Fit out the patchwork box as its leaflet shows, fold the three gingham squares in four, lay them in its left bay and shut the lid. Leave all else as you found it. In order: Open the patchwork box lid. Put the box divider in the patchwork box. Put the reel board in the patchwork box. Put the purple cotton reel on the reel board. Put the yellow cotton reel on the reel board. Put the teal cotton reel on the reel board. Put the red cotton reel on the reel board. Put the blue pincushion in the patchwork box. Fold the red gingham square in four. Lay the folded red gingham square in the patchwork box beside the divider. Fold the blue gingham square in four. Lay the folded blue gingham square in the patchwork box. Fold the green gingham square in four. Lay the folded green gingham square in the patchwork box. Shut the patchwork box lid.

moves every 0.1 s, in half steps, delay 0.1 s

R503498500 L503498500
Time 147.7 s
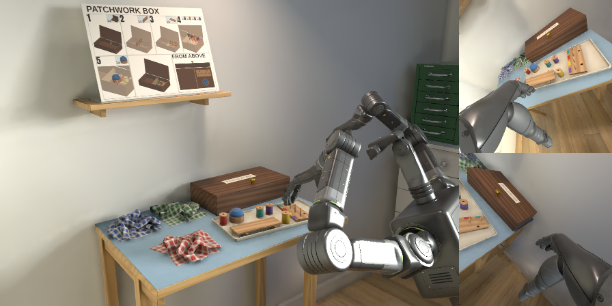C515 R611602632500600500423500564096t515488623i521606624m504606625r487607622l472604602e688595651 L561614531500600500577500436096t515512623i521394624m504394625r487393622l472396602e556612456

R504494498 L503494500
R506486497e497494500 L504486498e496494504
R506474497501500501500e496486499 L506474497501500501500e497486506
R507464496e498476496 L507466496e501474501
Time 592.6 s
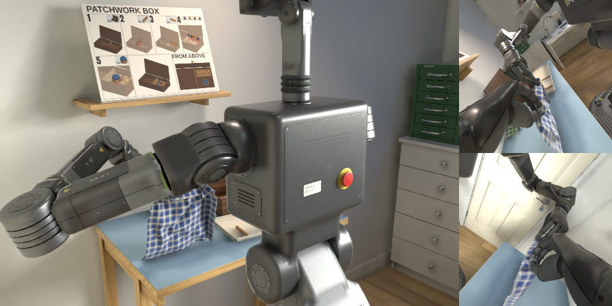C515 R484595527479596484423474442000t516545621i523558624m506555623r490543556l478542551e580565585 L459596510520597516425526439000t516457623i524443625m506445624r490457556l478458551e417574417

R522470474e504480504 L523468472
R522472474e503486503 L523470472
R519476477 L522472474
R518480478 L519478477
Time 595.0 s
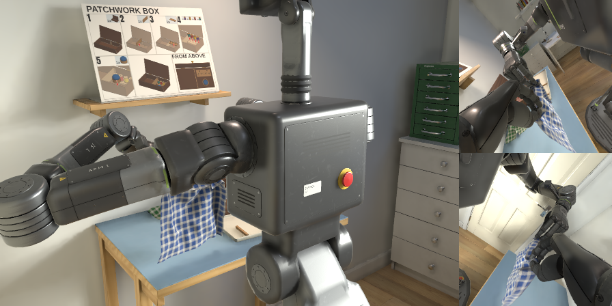C515 R491586518479596484423474442000t516545621i523558624m506555623r490543556l478542551e580558586 L467585500520597516425526439000t516457623i524443625m506445624r490457556l478458551e418564408

hold
hold
hold
hold
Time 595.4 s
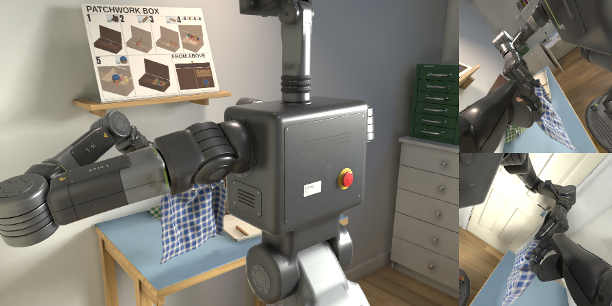C515 R491586518479596484423474442000t516545621i523558624m506555623r490543556l478542551e580558586 L467585500520597516425526439000t516457623i524443625m506445624r490457556l478458551e418564408

hold
hold
hold
hold
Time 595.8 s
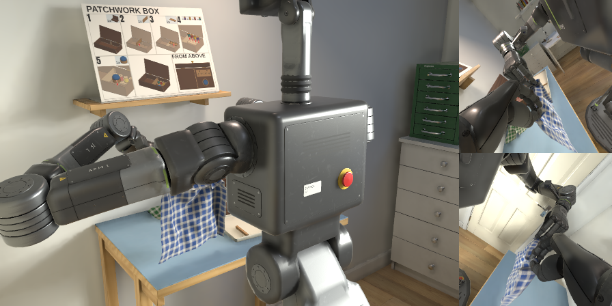C515 R491586518479596484423474442000t516545621i523558624m506555623r490543556l478542551e580558586 L467585500520597516425526439000t516457623i524443625m506445624r490457556l478458551e418564408

hold
hold
R504500501 L504500501
R504502501 L504502501
R507506501 L507506501
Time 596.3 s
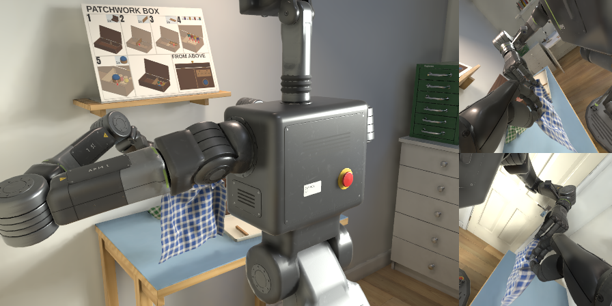C515 R491586518479596484423474442000t516545621i523558624m506555623r490543556l478542551e580558586 L467586500520597516425526439000t516457623i524443625m506445624r490457556l478458551e418564408

R510510501 L510508501
R514514502 L513512501
R513516504 L513516504
R510520504 L510520504
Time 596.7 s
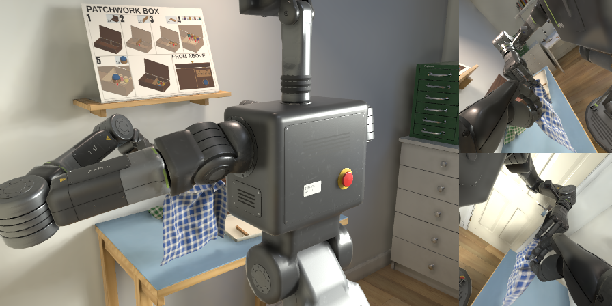C515 R492588518479596484423474442000t516545621i523558624m506555623r490543556l478542551e582560586 L468588500520597516425526439000t516457623i524443625m506445624r490457556l478458551e418565408

R506524505 L507524504
R500526508 L500526508
R493528513 L493528513
R488530519 L488530519
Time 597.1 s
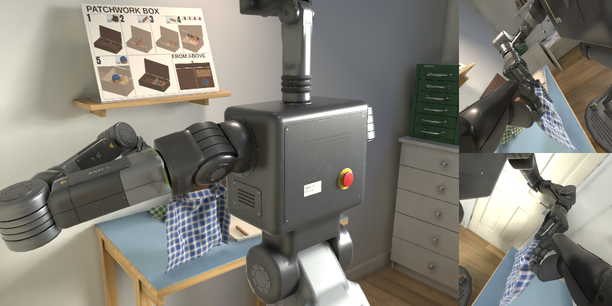C515 R493592519479596484423473442000t516545621i523558624m506555623r490543556l478542551e585563586 L469592500520597516425526439000t516457623i524443625m506445624r490457556l478458551e418567408

R485530522 L485528522
R485528525 L485528525
R487526523 L487528523
R487526523 L487526520
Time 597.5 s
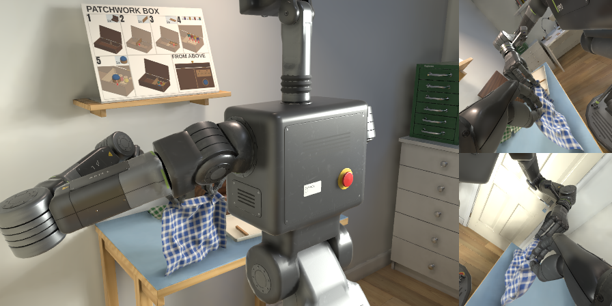C515 R491599522479596484423474442000t516545621i523558624m506555623r490543556l478542551e585566585 L467598504520597516425526439000t516457623i524443625m506445624r490457556l478458551e418572411

R487526520500502500500 L487524520
R487526520 L488524522
R485524522 L487524523
R485524525 L484524523
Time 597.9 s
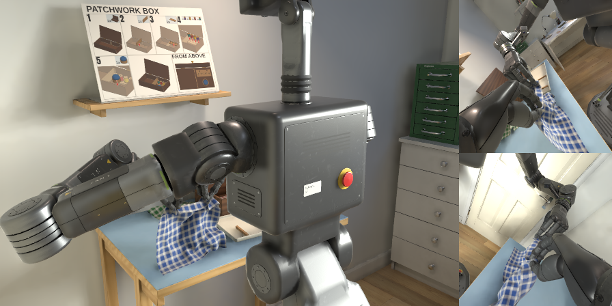C515 R487606527479596484423474442000t516545621i523558624m506555623r490543556l478542551e584570584 L463605509520597516425526439000t516457623i524443625m506445624r490457556l478458551e418576415

R485524525 L484524523
R485524522 L487524523
R485522522e490504499 L487522523
R485522525 L485522525
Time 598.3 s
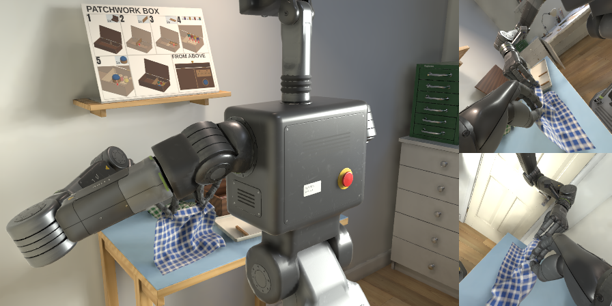C515 R483611532479596484423474442000t516545621i523558624m506555623r490543556l478542551e583572583 L459611514520597516425526439000t516457623i524443625m506445624r490457556l478458551e419581419

R484522526 L484522523
R484522523 L484522523
R484522523 L485522525
R485522525 L485520525
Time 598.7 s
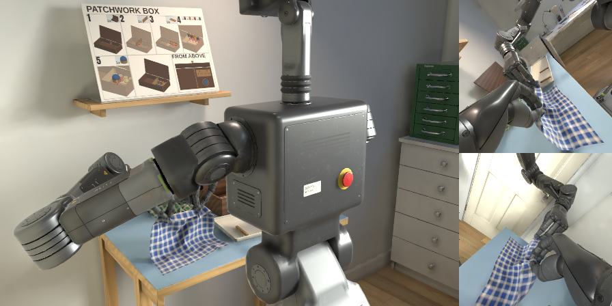C515 R479616538479596484423474442000t516545621i523558624m506555623r490543556l478542551e581574583 L456616519520597516425526439000t516457623i524443625m506445624r490457556l478458551e419584423

R485520525 L485520525
R485520525 L484520523
R485520525 L485520525
R485520525 L484520526
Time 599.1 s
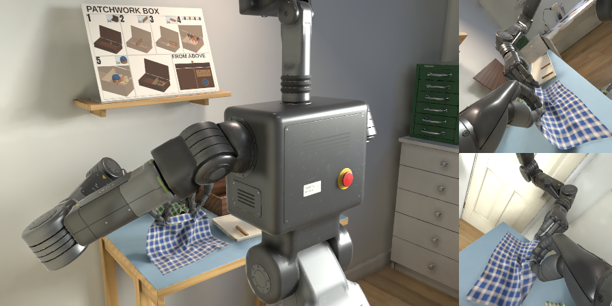C515 R476621543479596484423474442000t516545621i523558624m506555623r490543556l478542551e579577582 L452621525520597516425526439000t516457623i524443625m506445624r490457556l478458551e420588428

R484520523 L484520526
R482520525 L482518525
R484520526 L484518523
R485518525 L485518525
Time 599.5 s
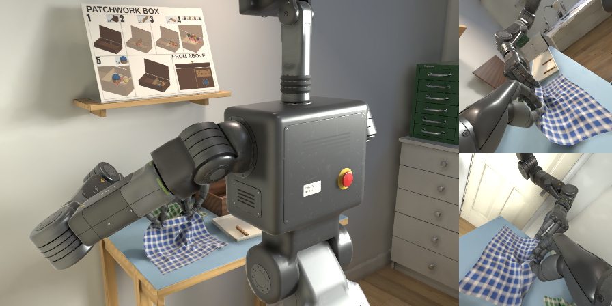C515 R472625547479596484423474442000t516545621i523558624m506555623r490543556l478542551e575580581 L448625530520597516425526439000t516457623i524443625m506445624r490457556l478458551e421590434

R485518525 L485518525
R485516522 L487516523
R485514522e481502496 L487514520
R489510517 L489512517
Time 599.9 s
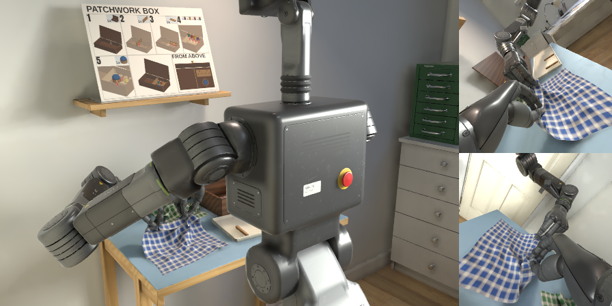C515 R469630553479596484423474442000t516545621i523558624m506555623r490543556l478542551e572583579 L445629535520597516425526439000t516457623i524443625m506445624r490457556l478458551e422592439

R492508514 L492508514
R495508511 L493506513
R495504509 L495504509
R497502506 L497502506
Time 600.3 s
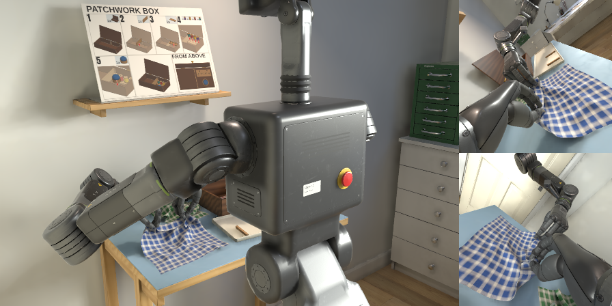C515 R466633557479596484423474442000t516545621i523558624m506555623r490543556l478542551e569583578 L442632539520597516425526439000t516457623i524443625m506445624r490457556l478458551e423593443

R499500504 L500500503
hold
R500498500
hold
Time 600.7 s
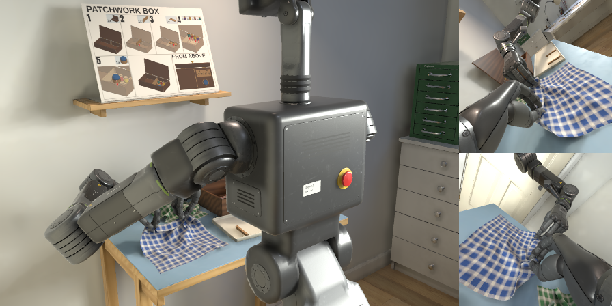C515 R465633558479596484423474442000t516545621i523558624m506555623r490543556l478542551e568584578 L441633540520597516425526439000t516457623i524443625m506445624r490457556l478458551e423594444

hold
R503498500
hold
R504498498
R504496496 L503498497
R505494494 L505496494
R507492490 L508492488
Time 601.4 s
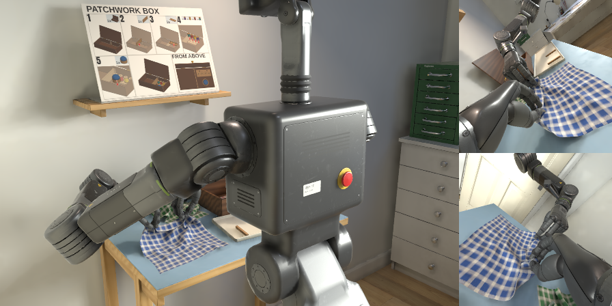C515 R465633557479596484423474442000t516545621i523558624m506555623r490543556l478542551e568584578 L441633540520597516425526439000t516457623i524443625m506445624r490457556l478458551e423594444

R511492485500498500500 L512490484
R513492480 L516490480500498500500
R515490475 L518490475
R516492474 L519492474500498500500
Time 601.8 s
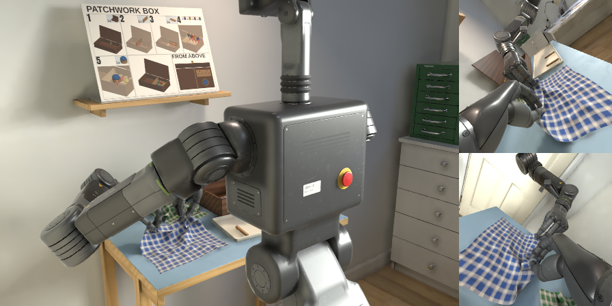C515 R467632555479597484423474442000t516545621i523558624m506555623r490543556l478542551e570583579 L443632537520597516425526439000t516457623i524443625m506445624r490457556l478458551e422593440

R518492475500498500500 L517492473500498500500
R516494474 L517492473500498500500
R516496474 L517494473500496500500
R517498473500498500500e511492505 L520496472e503500470
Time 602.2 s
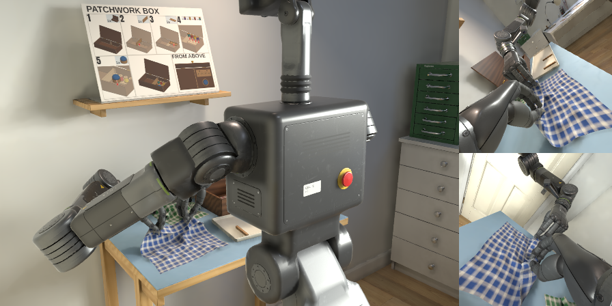C515 R470631549479597484424474441000t516545621i523558624m506555623r490543556l478542551e573583579 L447630530520597517426526437000t516457623i524443625m506445624r490457556l478458551e422592434

R519498474 L520500472
R517500473 L519502471499500501500
R517504473501500499500 L517502473
R517506473501498499500 L520504472
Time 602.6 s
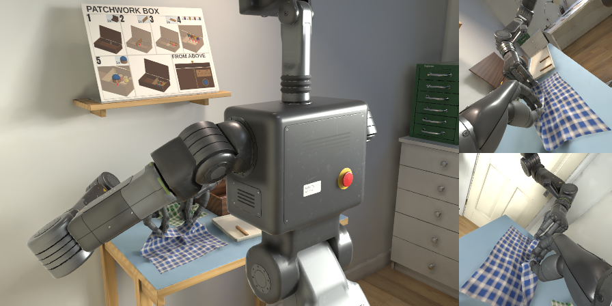C515 R473631543480597484424474440000t516545621i523558624m506555623r490543556l478542551e575582580 L451631525519597517427525437000t516457623i524443625m506445624r490457556l478458551e422591428

R516506474 L520506472500498500500
R517508473 L519508471499498501500
R516508474 L517506473
R518508475501498499500 L519508474
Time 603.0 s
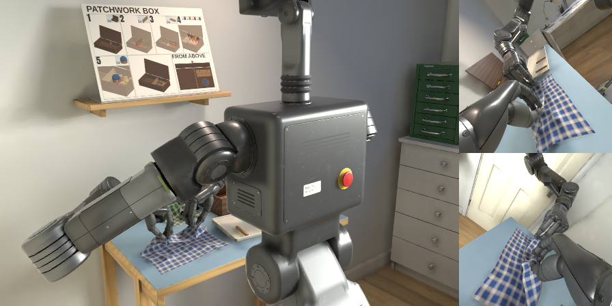C515 R477633538480597484424475439000t516545621i523558624m506555623r490543556l478542551e577582580 L454632519518597516427524436000t516457623i524443625m506445624r490457556l478458551e422590422

R516510477 L518510475500498500500
R515510475 L518512475499498501500
R513514477 L516512474
R515514478501498499500 L516514477
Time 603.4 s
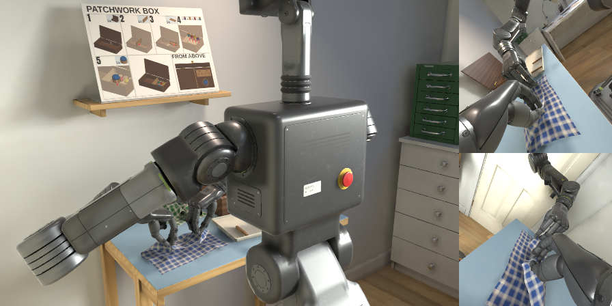C515 R479635533481597485425476439000t516545621i523558624m506555623r490543556l478542551e578583579 L457635514517597516428524435000t516457623i524443625m506445624r490457556l478458551e423588417

R515516481 L515516478
R513516480 L515516481499498501500
R511514483 L514514483
R508512488 L511512485
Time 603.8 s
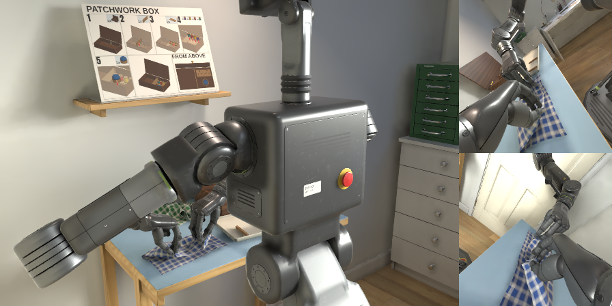C515 R482639528482597485425477438000t516545621i523558624m506555623r490543556l478542551e579585579 L460639509517597515428523434000t516457623i524443625m506445624r490457556l478458551e424587413

R507508493 L507510490
R505504494500498500500 L504504496
L504502498
R503500500
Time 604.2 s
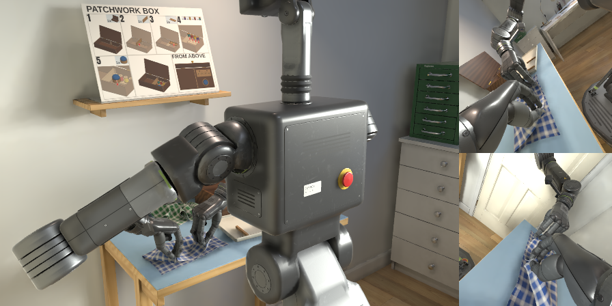C515 R483641527482597485426477437000t516545621i523558624m506555623r490543556l478542551e579586578 L461640507516597515428522434000t516457623i524443625m506445624r490457556l478458551e424586411

hold
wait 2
R500502500501500499500 L501500499499498501500
R500504500503500497500 L503502500497498503500
R501506499504498496500 L503506500496500504500
